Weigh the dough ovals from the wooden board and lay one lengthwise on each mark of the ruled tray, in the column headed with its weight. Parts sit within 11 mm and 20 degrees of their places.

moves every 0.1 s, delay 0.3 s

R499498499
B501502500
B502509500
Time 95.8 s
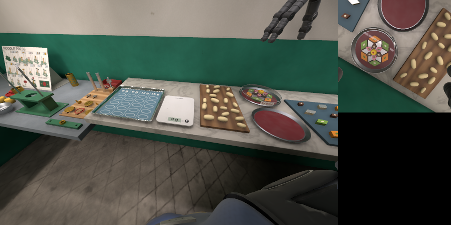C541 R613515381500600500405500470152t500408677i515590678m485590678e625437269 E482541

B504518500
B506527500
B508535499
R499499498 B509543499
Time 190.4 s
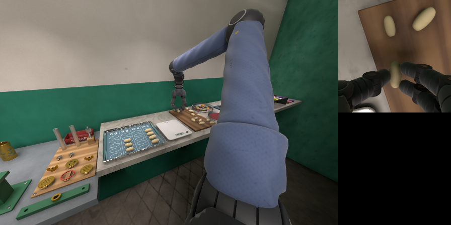C523 R517583466500600501600499506012t500483677i515517678m485518678e570467370 E444522

R488496448499515500500
R488497447499515500500
R488499447499515500500
R488502447499515501500
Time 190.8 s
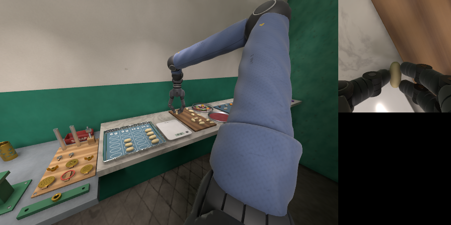C523 R512581447501600501599500487012t500483677i515517678m485518678e583467362 E444522

R488506449499515501500
R490513458499513500500
R493519469499510500500
R496520483498506500500
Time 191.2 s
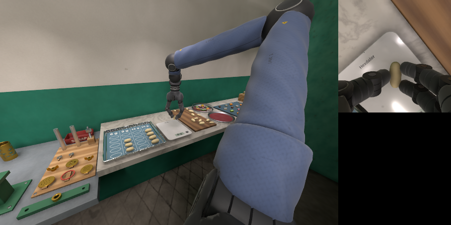C523 R507582425500600502594501465012t500483677i515517678m485518678e593469357 E444522

R499515494
R500507498
R500501498
hold
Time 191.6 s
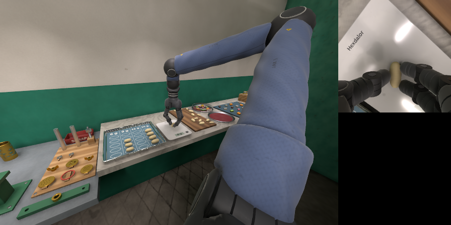C523 R505590417501600500590500456012t500483677i515517678m485518678e595473360 E444522

hold
Rt500503499m500497499
Rt500501500i500499500m500499500
Rt500499500i500501500m500501500
Rt500498500i500502500m500502500
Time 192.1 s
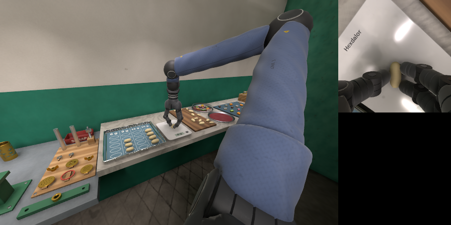C523 R505590417500600500590500456012t500483677i515517678m485518678e596474360 E444522

Rt500497500i500504500m500504500
Rt500496500i500505500m500505500
Rt500496500i500503500m500503500
hold
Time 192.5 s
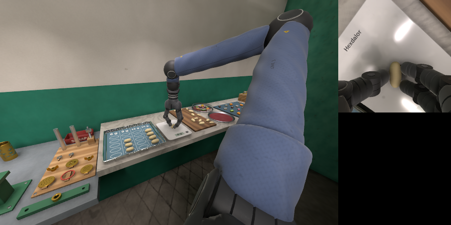C523 R505590417500600500590500456016t500480677i515519678m485520679e596474360 E444522

hold
hold
hold
hold
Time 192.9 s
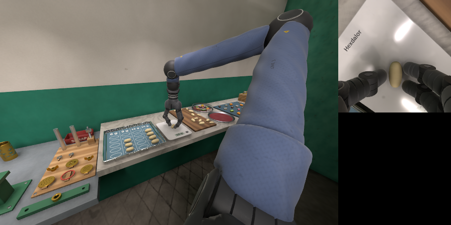C523 R505590417500600500590500456023t500477677i515522678m485523679e596474360 E444522

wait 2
R500499499t500506499i500495500m500494499
R500500499501500501500
Rt500506500i500495500m500494500
Rt500501500i500495500m500499500
Rt500502499i500498499m500498499
Rt500503498i500498499
Rt500505498i500497499m500496499
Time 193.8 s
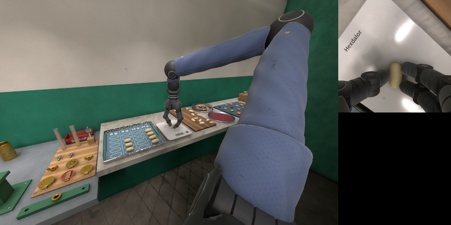C523 R505591417500600501590501456015t500481677i515518678m485518679e597474360 E444522

R501497498
R500489498500501500500
R497481495500503500500
R485478483500507500500
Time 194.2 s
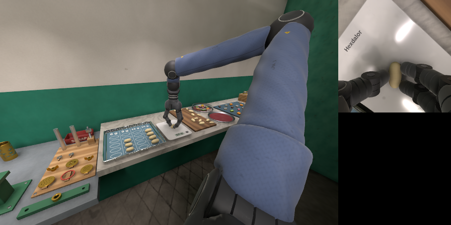C523 R505591417500600500590501456014t500481676i515517678m485518678e597474360 E444522

R474481471500512500500
R467488464500514500500
R465493462500515500500
R465497461500515500500
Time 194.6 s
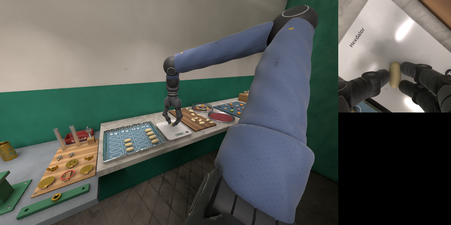C523 R501584412500600501586501449013t500482676i515517678m485517678e594471358 E444522

R464499461499515501500
R464502461499515501500
R465504461499515501500e475495510
R465506461499515501500
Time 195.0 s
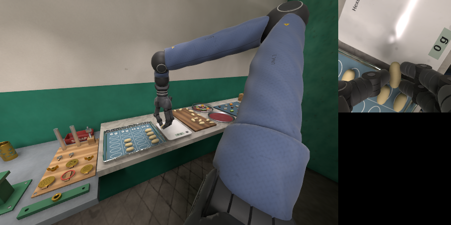C523 R486582397501600502573500432013t500482676i515517678m485517678e587468361 E444522

R466509462499515501500
R473516469499513501500
R481521479499510501500
R490520489499506501500
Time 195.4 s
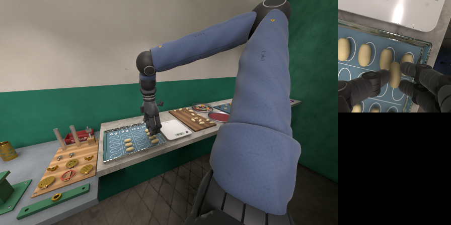C523 R471584381501600501556501417013t500482676i515517678m485517678e574464365 E444522

R496515495
R500507498
R501501499500500501500
hold
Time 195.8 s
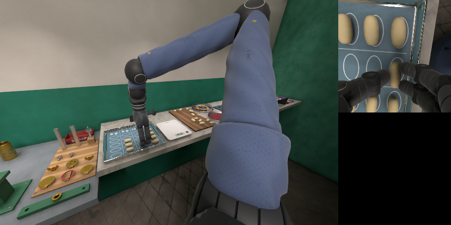C523 R464593373501600501545500411013t500482676i515517678m485517678e566465370 E444522

hold
Rt500502500i500498500m500499500
Rt500499500i500499500m500499500
Rt500498500i500502500m500502500
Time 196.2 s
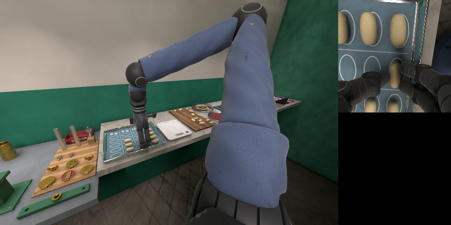C523 R464594373500600500545500411013t500482676i515517678m485517678e567466371 E444522

Rt500498500i500503500m500502500
hold
Rm500502500
hold
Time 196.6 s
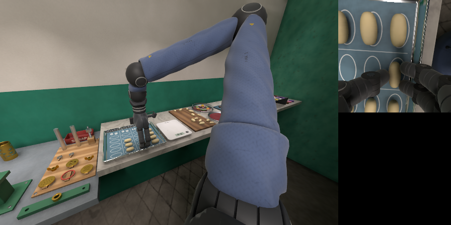C523 R464594373500600500545500411015t500480677i515518679m485518678e567466371 E444522

Rt500499500
Ri500500499
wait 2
R501488499500501500500t500497500i500503500m500502500
R504478501500504500500
R513475509500510500500t500498500i500502500
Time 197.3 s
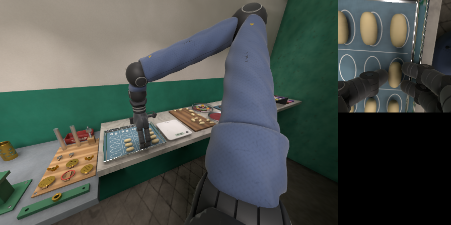C523 R464594373500600500545500411019t500479677i515520678m485520678e567466371 E444522

R523479519500516500500
R530485524500518500500
R532489526500519500500
R532492526501519499500
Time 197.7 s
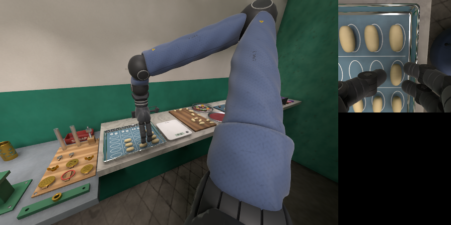C523 R469585378500600500532500405023t500476677i515522678m485522679e576466367 E444522

R532493525501519499500
R532494525501519499500e521505489
R533496526500519499500e514492480
R533496527501519499500e512492481
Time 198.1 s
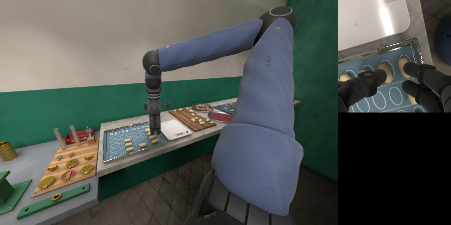C523 R483582389499600500505500400023t500476677i515522678m485522679e589472364 E444522

R533496527501519499500e515501489
R533497527501519499500
R533498526501519499500
R532498526501519499500e510502492
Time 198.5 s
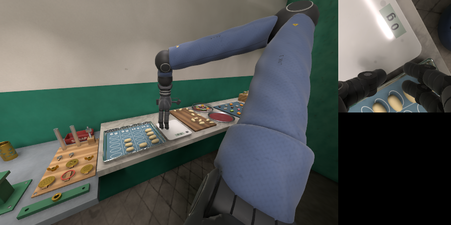C523 R497580401499600500477499403023t500476677i515522678m485522679e597471357 E444522

R532498526501519499500e502489485
R532498526501519499500e501490487
R532498526501519499500e506500494
R533501526500519500500e508507499
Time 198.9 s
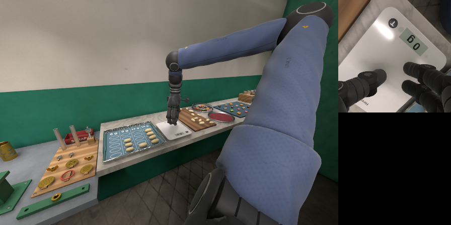C523 R511580413500600500450499413023t500476677i515522678m485522679e601470351 E444522

R533501526500518500500e508507501
R532501526501518499500
R532501526501519499500
R532503525501519499500
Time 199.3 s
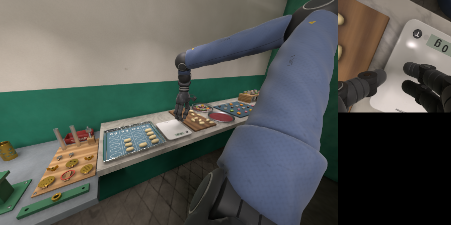C523 R527581426499600499426499433023t500476677i515522678m485522679e604471349 E444522

R531504525501518499500
R527506522501516499500
R521508517501513499500e497502505
R511505508501508499500e494498502
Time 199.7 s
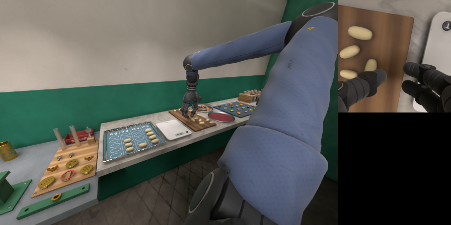C523 R540583437500600499410499456023t500476677i515522678m485522679e607475350 E444522

R503500501e497499502
Re499501502
hold
R500500499
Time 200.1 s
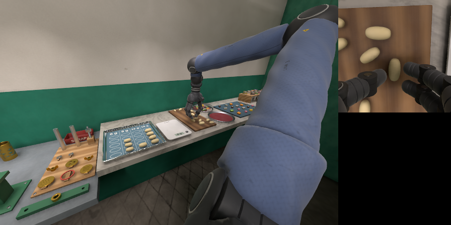C523 R544585441500600500406500465023t500476677i515522678m485522679e606474351 E444522

R500507500500499500500
R500514500500498500500
R500515499
R500510498
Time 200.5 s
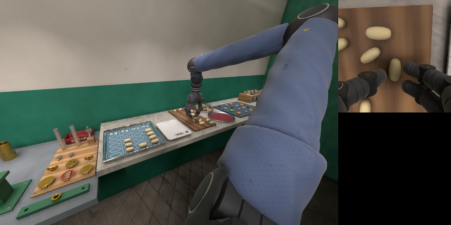C523 R544586441500600500407500464023t500476677i515522678m485522679e606475351 E444522

R500504498
hold
hold
Rt500504500i500496500m500495500
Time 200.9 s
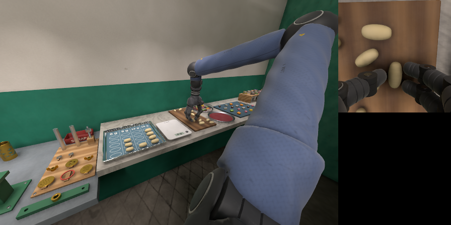C523 R544592441500600500407500463023t500476677i515522678m485522679e607477353 E444522

Rt500505500i500495500m500494500
Rt500505500m500494500
Rt500505500i500495500m500494499
Rt500502499i500499500m500498499
Rt500504498i500498499m500497498
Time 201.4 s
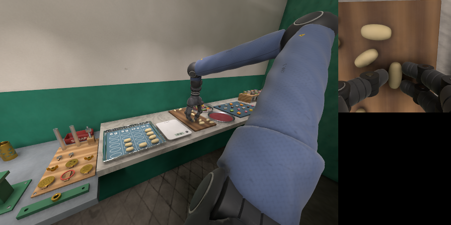C523 R544592441500600500407500463016t500480677i515519678m485518679e607477353 E444522

R500497499
R499488498500498501500t500505499i500496499m500495499
R496479496500495501500
R487477490501490500500
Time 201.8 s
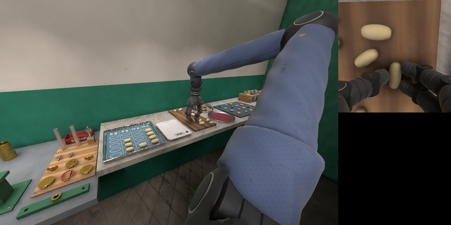C523 R544592441500600500407500463014t500481676i515518678m485517678e607477353 E444522

R476481484500485500500
R470486481500482500500
R469490479500482500500
R469493478500482500500
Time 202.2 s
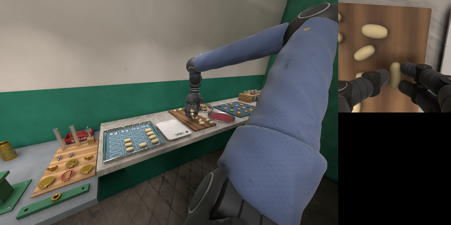C523 R538583438500600500413500450013t500481677i515517678m485516679e605472350 E444522

R468495478500482501500
R467497479499482501500
R467498479499482501500e488495506
R468501479500481501500
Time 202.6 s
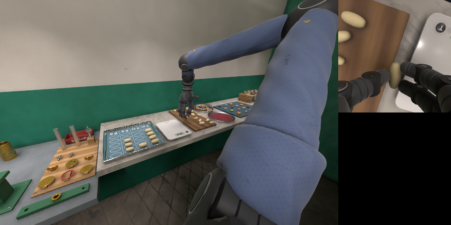C523 R525581429500600501430501429013t500481677i515517678m485516678e601469350 E444522

R469503479500482501500
R473511482500483501500
R479518486500485501500
R489518491500491501500
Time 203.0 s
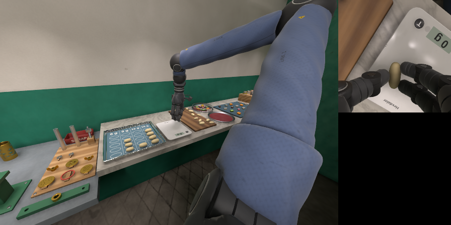C523 R511582421500600500452500412013t500481677i515517678m485516678e595466352 E444522

R497514496
R500507498
R500502499
hold
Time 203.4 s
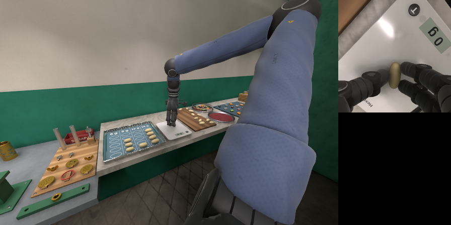C523 R505590417500600500465500406013t500481677i515517678m485516678e594469357 E444522

hold
Rt500503498i500498499m500498499
Rt500501500i500499500m500499500
Rt500499500i500501500m500501500
Rt500498500i500502500m500502500
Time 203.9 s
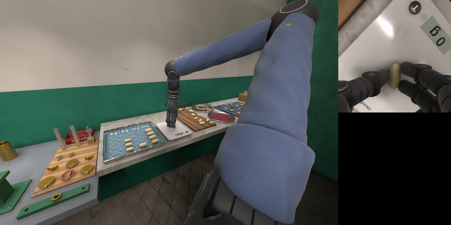C523 R505590417499600500465500406013t500481677i515517678m485516679e594470357 E444522

Rt500497500i500504500m500504500
Rt500496500i500505500m500505500
Rt500497500i500503500
hold
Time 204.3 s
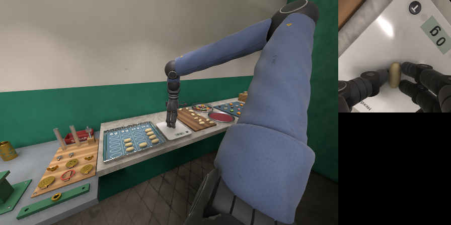C523 R505590417499600500465500406017t500479677i515519678m485518679e594470357 E444522

hold
hold
hold
hold
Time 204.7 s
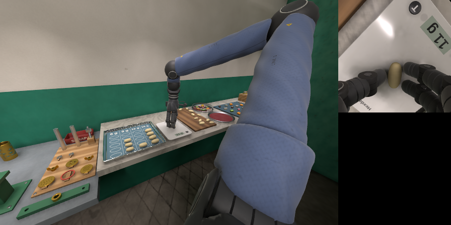C523 R505590417499600500465500406023t500476677i515522678m485522679e594470357 E444522

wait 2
Rt500506500i500494500m500493500
hold
Rt500506499m500493499
Rt500502499i500499499m500498499
Rt500505498i500497498m500496498
hold
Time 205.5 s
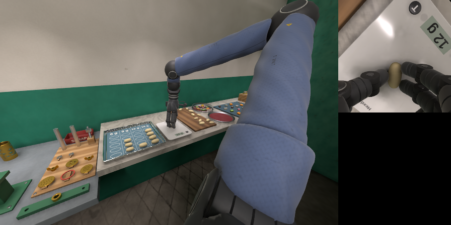C523 R505590417499600500465500406015t500480677i515518679m485517679e594470357 E444522

R500493498500499500500i500497499
R498483497500498500500
R490478491500493500500
R476480480500487500500e491496503
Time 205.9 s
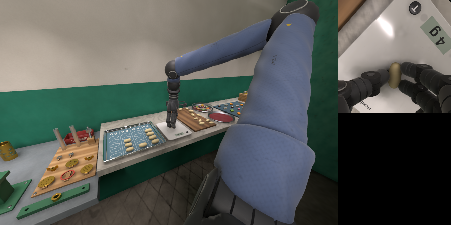C523 R505590417499600500465500406014t500481677i515517678m485517678e594469357 E444522

R466486473500483499500e490504513
R463492471500482499500
R463496471500482500500
R462498470499481500500
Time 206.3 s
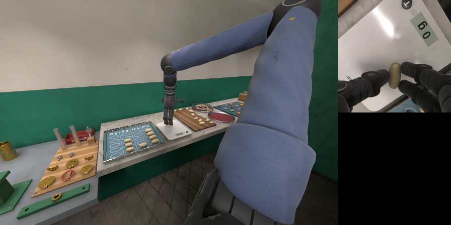C523 R496582410500600500482500402013t500481677i515517678m485517678e590467357 E444522

R462500470499481500500e480503517
R462502470499481501500e482511523
R463505471499482501500e479506519
R464507471500482501500
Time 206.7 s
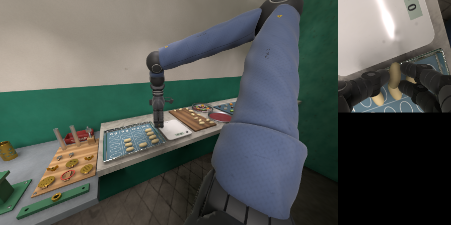C523 R480582398501600500509500400013t500481677i515517678m485517678e580464361 E444522

R466511472500482501500
R472518477499484501500e474503515
R481521485499489501500e484518526
R492519494499495501500e496525527
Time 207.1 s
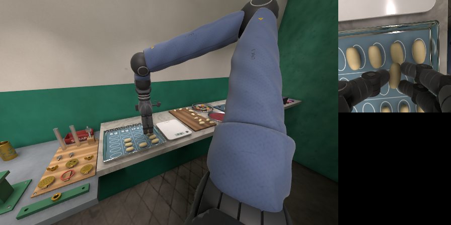C523 R463586385501600501539500408013t500481677i515517678m485517678e568463367 E444522

R499513498e502519517
Re502509507
hold
hold
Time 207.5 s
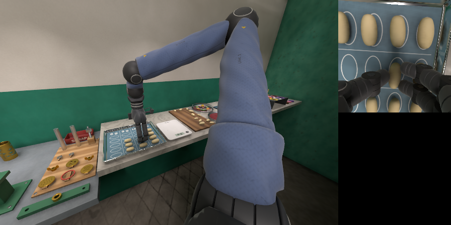C523 R459594383501600499545499411013t500481677i515517678m485517678e563469374 E444522

hold
hold
hold
R500499499
